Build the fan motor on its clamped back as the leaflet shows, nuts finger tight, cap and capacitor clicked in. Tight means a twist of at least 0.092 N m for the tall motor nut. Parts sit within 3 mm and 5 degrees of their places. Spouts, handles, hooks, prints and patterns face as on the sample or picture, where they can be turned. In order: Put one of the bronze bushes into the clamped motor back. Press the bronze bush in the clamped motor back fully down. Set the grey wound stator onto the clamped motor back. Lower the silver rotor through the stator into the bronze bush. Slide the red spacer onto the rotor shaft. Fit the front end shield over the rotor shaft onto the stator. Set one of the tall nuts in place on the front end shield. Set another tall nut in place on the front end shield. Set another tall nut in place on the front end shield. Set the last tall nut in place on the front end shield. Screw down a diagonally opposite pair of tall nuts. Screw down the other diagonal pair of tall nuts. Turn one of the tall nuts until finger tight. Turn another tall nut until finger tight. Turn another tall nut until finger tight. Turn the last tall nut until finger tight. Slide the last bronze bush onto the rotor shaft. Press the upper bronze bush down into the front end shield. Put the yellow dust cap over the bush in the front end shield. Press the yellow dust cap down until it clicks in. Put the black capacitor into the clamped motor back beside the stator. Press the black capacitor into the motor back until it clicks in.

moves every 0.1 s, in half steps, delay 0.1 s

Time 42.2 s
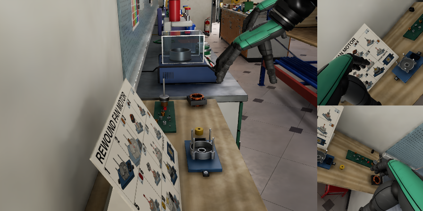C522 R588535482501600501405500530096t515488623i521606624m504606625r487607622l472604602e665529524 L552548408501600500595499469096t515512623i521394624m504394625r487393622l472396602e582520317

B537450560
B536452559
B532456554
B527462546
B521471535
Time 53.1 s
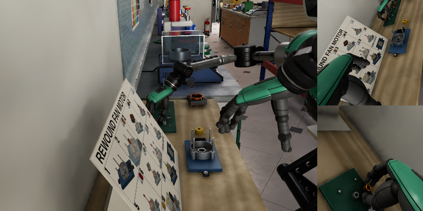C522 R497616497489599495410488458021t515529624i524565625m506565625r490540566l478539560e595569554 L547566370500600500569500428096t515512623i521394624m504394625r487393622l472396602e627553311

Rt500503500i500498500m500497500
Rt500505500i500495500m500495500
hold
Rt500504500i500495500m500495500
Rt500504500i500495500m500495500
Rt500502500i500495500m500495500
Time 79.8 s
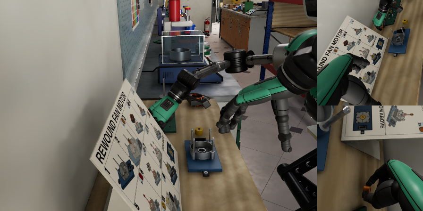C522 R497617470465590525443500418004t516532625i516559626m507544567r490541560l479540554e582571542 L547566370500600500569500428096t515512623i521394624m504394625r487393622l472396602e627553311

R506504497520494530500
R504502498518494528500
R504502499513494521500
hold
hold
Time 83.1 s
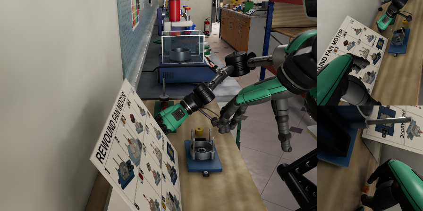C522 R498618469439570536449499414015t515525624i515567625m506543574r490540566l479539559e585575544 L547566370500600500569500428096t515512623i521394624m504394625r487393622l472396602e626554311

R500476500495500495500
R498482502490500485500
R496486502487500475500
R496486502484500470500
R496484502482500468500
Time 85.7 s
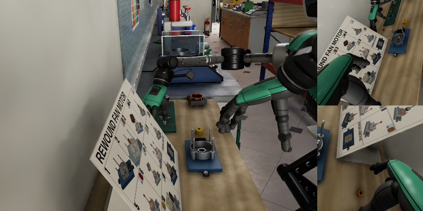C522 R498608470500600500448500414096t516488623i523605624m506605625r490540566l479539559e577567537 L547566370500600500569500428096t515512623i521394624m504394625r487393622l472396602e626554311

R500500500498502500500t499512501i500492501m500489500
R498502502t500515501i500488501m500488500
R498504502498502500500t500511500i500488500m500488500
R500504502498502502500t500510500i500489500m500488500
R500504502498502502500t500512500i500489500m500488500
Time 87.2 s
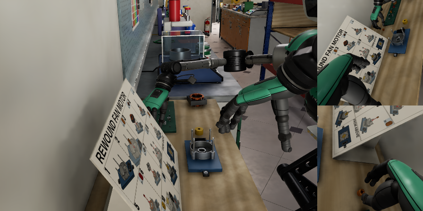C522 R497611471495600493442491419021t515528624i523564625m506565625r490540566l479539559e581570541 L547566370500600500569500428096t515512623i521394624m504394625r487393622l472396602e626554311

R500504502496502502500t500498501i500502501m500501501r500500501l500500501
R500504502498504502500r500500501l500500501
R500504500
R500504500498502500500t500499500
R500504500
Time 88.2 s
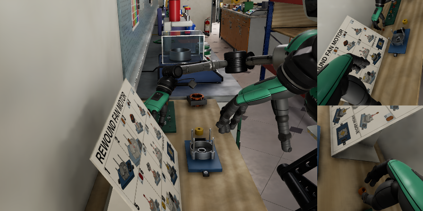C522 R497614471493599490440488421021t515529624i523565626m506565625r490540566l479539559e582572542 L547566370500600500569500428096t515512623i521394624m504394625r487393622l472396602e626554311

hold
hold
hold
R504508499
R504518501
R502522502
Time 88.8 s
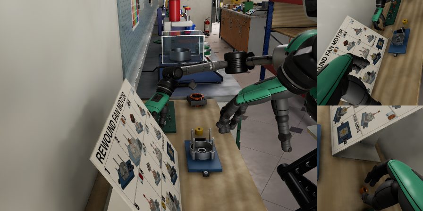C522 R497616471493599491440488421021t515529624i523565626m506565625r490540566l479539559e582573542 L547566370500600500569500428096t515512623i521394624m504394625r487393622l472396602e626554311

R502518502
R502510500
hold
hold
Rt500505500i500494500m500495500
R498500500
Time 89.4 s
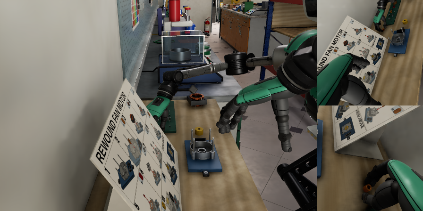C522 R497619471493599491440488421021t515529624i523565626m506565625r490540566l479539559e583574542 L547566370500600500569500428096t515512623i521394624m504394625r487393622l472396602e626554311

Rt500505500i500493500m500495500
Rt500505500i500493499m500495500
Rt500502500i500493499m500495500
Rt500499500i500499500m500497500
Rt500505498i499497499m500498499
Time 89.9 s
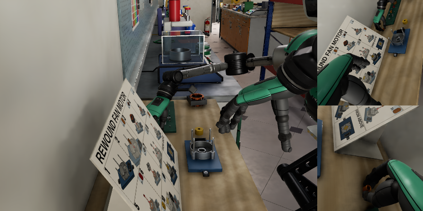C522 R497619471493599491440488421010t515533625i524557626m506558626r490540566l479539559e583574542 L547566370500600500569500428096t515512623i521394624m504394625r487393622l472396602e626554311

Rt501511497i499496498m500498498r500500497l500500498
Rt501515495i499494497m500496497l501500497
Rt501513496i499494498r500500497
Ri499493498m500494498r500500497l501501497
Rt502511497r500500497
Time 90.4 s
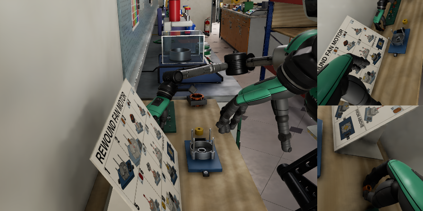C522 R497619471493599491440488421008t515534624i524557625m506558625r490540564l479539557e583574542 L547566370500600500569500428096t515512623i521394624m504394625r487393622l472396602e626554311

Rl500500498
Rm499494497r500500497l500500498
hold
R500498500
R500492500m500496498r500501498l500501498
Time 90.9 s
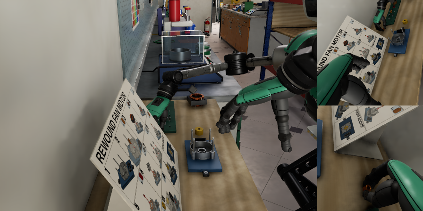C522 R497619471493599491440488421007t515534624i525556626m506557625r490540559l479540554e583574542 L547566370500600500569500428096t515512623i521394624m504394625r487393622l472396602e626554311

R500484500
R500476500
R500474500r499501499l500501499
R500480500
R500490500
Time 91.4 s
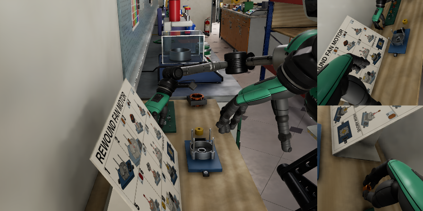C522 R497616471493599490440488421008t515534624i525556626m506557625r490541557l478541552e582573542 L547566370500600500569500428096t515512623i521394624m504394625r487393622l472396602e626554311

Rr500501499
hold
hold
R511476493500496500500
R524452481500490500500e501478506
R546444464500480500500
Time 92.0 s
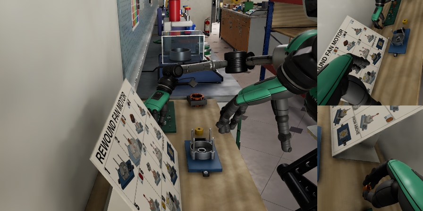C522 R497614471493599491440488421008t515534624i525556626m506557625r490542556l478542551e582572542 L547566370500600500569500428096t515512623i521394624m504394625r487393622l472396602e626554311

R566450447500472498500
R575454440501468496500
R575454438501466496500
R575454436501464496500
R575454438501464496500e482484482
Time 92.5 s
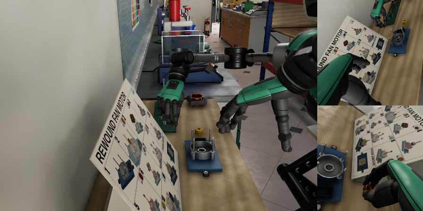C522 R514599457497599490462490408008t515534624i525556626m506557625r490542556l478542551e581568542 L547566370500600500569500428096t515512623i521394624m504394625r487393622l472396602e627553311

R567468443501466496500e481488480
R558488452501468496500i498492497r500501500e483498478
R542510464499478496500e490506485
R527528476500490498500
R517540488
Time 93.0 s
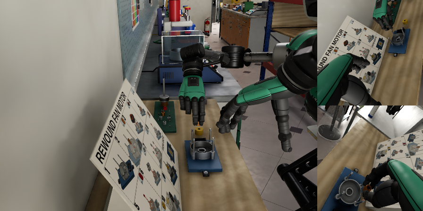C522 R531593443502600491490491401007t515534624i525556626m506557625r490543556l478542551e577566537 L547566370500600500569500428096t515512623i521394624m504394625r487393622l472396602e627553311

R509544495
R504548498
R502548500
R500548500
R500546500
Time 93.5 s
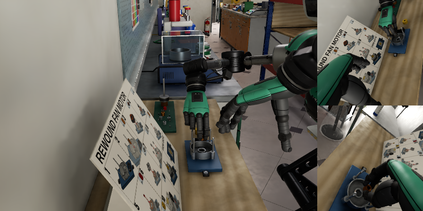C522 R533604441503600491491492401007t515534624i525556626m506557625r490543556l478542551e578571537 L547566370500600500569500428096t515512623i521394624m504394625r487393622l472396602e626554311

R500530500
hold
hold
hold
hold
R502502500502500502500
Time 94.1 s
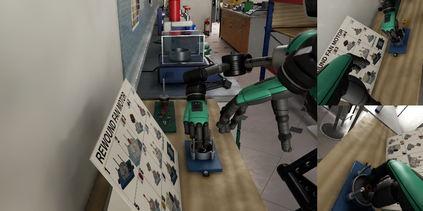C522 R533612441503600491491492401007t516534624i524555625m506557625r490543556l478542551e579574537 L547566370500600500569500428096t515512623i521394624m504394625r487393622l472396602e626553311

R504504499
R502506498502500502500
R502506500
R500506500
R500506500
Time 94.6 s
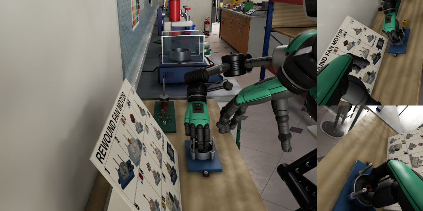C522 R534613441502600493491493401007t516534624i524555625m506557625r490543556l478542551e579574537 L547566370500600500569500428096t515512623i521394624m504394625r487393622l472396602e626554311

R500504500
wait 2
Rt501506498i499497499m500498499
Rt500499500i500500501m500499500
Ri500501500m500501500
Rt500498500i500501500m500502500
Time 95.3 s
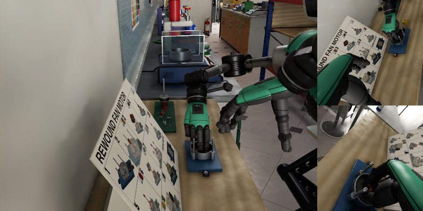C522 R534614441502600493491493401008t516534624i525556626m506558625r490543556l478542551e579574537 L547566370500600500569500428096t515512623i521394624m504394625r487393622l472396602e626553311

Rt500498500i500502499m500503500
Rt500497500i500503500m500503500
Ri500504500m500503500
Rt500499500i500503500
Rt500501500i499503500r500498504l500500503
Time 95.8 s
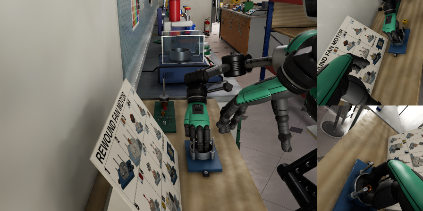C522 R534614441502600493491493401015t515530624i525559626m506562625r490543556l478542551e579574537 L547566370500600500569500428096t515512623i521394624m504394625r487393622l472396602e626554311

Rt500501500r500499504l501498505
Rr500498507l500499503
Rl501498505
R500494500r500499505
R502486500r500500502
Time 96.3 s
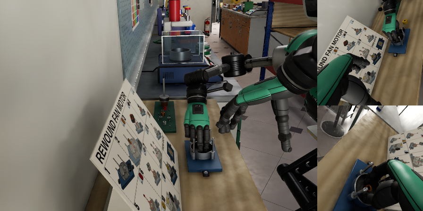C522 R534614441502600493491493401017t515531624i524562626m506563625r490541563l478540556e579574537 L547566370500600500569500428096t515512623i521394624m504394625r487393622l472396602e626554311

R502480500r500500502l500500502
R498482500500504502500
R496484501500506502500l500500501
R496486501501508504500
R498490500501508504500
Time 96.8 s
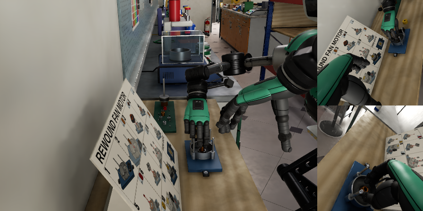C522 R533610441501600493488493401017t515531624i524562626m506563625r490540566l479539559e579573537 L547566370500600500569500428096t515512623i521394624m504394625r487393622l472396602e626553311

hold
R500498500
hold
hold
Rt504502500i501505500m500501500
Rt527514497i502520501m501512504r500499505l500500501
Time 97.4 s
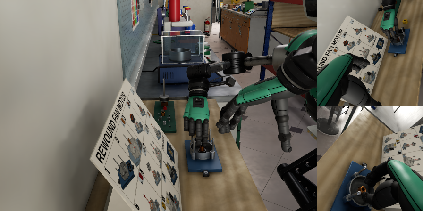C522 R533608441499600493485493401017t515531624i524562626m506563625r490540566l479539560e579572538 L547566370500600500569500428096t515512623i521394624m504394625r487393622l472396602e626554311

Rt546531485i503555492m501544504r498509535l499500516
Rt546548469i502568478m499572490r493551554l492521540
Rt522556457i500554475m498569479r493595533l483564537
Rt497546462i499528481m497544478r494596498l481578513
Rt492526477i500510491r498562476
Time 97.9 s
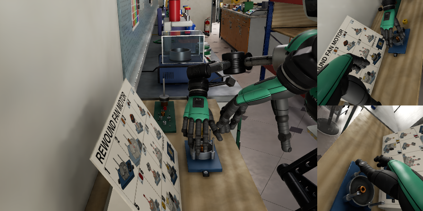C522 R533608441499600493485493401036t570585589i526634606m505637616r483606621l468576605e579572538 L547566370500600500569500428096t515512623i521394624m504394625r487393622l472396602e626553311

Rt494507494i499499501m499504496r499520485l497520491
R500500500t499492506i494479516m499478513r500496503l500504497
Rt493478513i490447526m499431514r502453522l502484509
Rt481465512i493421520m501404482r506410503l511443505
Rt468457501i497429507m503422455r507409465l517426478
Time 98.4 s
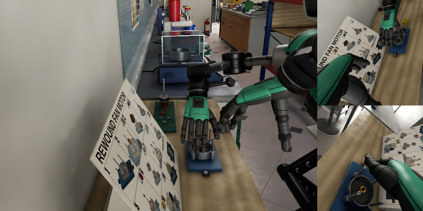C522 R533609441499600493485493401012t559593583i520619617m503622623r483631609l460612594e579572538 L547566370500600500569500428096t515512623i521394624m504394625r487393622l472396602e626554311

Rt469463493i500460498m502463453r506443447l514443462
Rt479476493i500487498m501492476r503482457l509478461
Rt490489498i500497499m500499492r501498484
Rt496496498i500496499
R500502500
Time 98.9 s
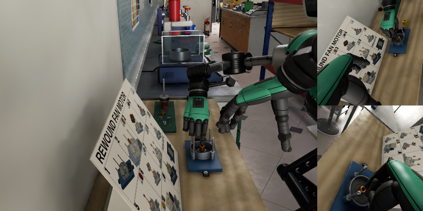C522 R533609441499600493485493401000t523546582i517551625m506544575r490540565l478539561e579572538 L547566370500600500569500428096t515512623i521394624m504394625r487393622l472396602e626554311

R502508500i500496499r500500501e502496504
R502512502i500499500
R500512502
R500514500
R500512500
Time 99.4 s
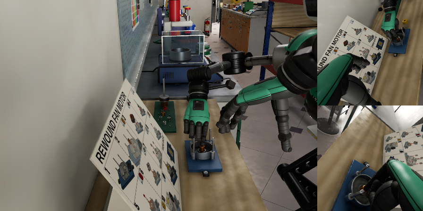C522 R533611441499600493485493401000t521544581i517547624m506544574r490540566l478539560e579572538 L547566370500600500569500428096t515512623i521394624m504394625r487393622l472396602e627553311

R500512500
R500512502
hold
Ri500503501
hold
R500514502
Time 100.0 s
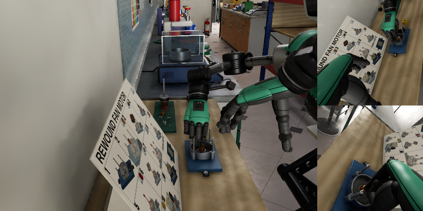C522 R533611441499600493485492401000t521544581i517546624m506544574r490540566l478539560e579573538 L548566370500600500569500428096t515512623i521394624m504394625r487393622l472396602e627553311

R500518502i499503501
R502520502
R502524502i499503501
R502528504i499504501
R500524502
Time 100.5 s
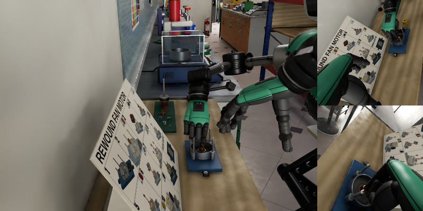C522 R533613441498600493485493401000t521544581i518546624m506544574r490540566l478539560e580573538 L548566370500600500569500428096t515512623i521394624m504394625r487393622l472396602e627553311

R500520502i499506502
R500520502i499505502
R500510502
R500494502i499508502
R500470502i499506502
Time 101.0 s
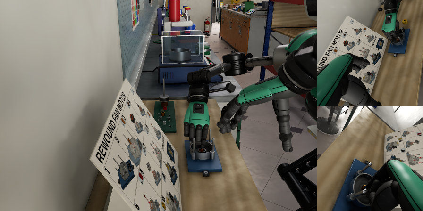C522 R533613441499600493485493401000t521544581i518546624m506544574r490540566l478539560e580573538 L548566370500600500569500428096t515512623i521394624m504394625r487393622l472396602e627553311

R500444500i499506502
R502432500i500499500
R502432500i501496499e492468499
R500450500
R500478500
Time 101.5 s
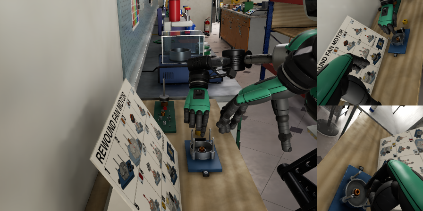C522 R533602441499600493485493401000t521544581i517551626m506544574r490540566l478539560e578568538 L547566370500600500569500428096t515512623i521394624m504394625r487393622l472396602e627553311

hold
R500498500
hold
R500500500t500500502i499503501
Rt499498517i499517504m500501511
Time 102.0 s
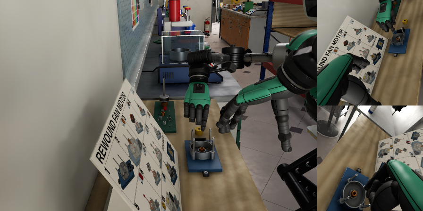C522 R533597441499600493485493401000t521544581i518548625m506544574r490540566l478539560e578567538 L547566370500600500569500428096t515512623i521394624m504394625r487393622l472396602e626553311

Rt497481538i501532504m499510532
Rt495458541i504546500m499539547l501500500
Rt495448526i505541497m501559539
Ri506531495m501548519
Rt499480499m502529503
